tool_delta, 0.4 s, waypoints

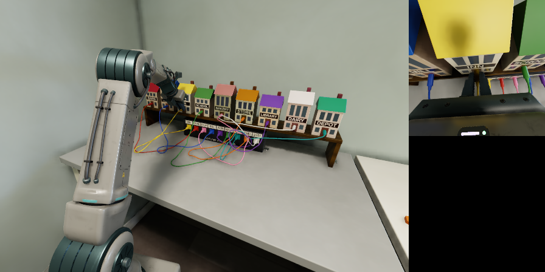R -113 270 906, 28 77 57, 90 0 -44, 10. Base. Camera 430, 0 43 90, 100 -1 0

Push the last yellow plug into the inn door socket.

R499500499500500500516 B500500500
